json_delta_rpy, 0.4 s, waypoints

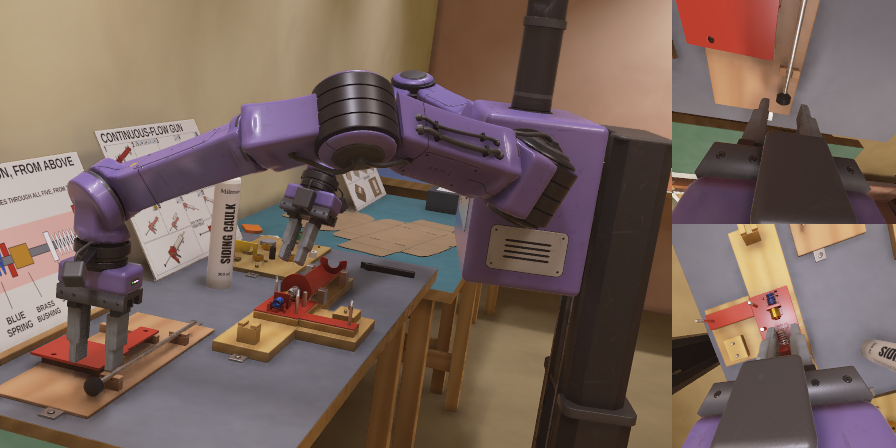R 407 -99 110, 19 42 -89, 94 -33 5, 20. L 590 354 62, 0 0 -100, -98 19 0, 41. Base. Camera 228 1367 492, 7 -98 -21, -99 -10 12

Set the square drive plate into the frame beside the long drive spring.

{"right": {"position": {"x": 20.3, "y": -85.6, "z": 15.0}, "rotation": {"roll": -4.4, "pitch": 7.1, "yaw": -26.0}}, "left": {"position": {"x": 0.0, "y": 0.2, "z": -0.1}}}
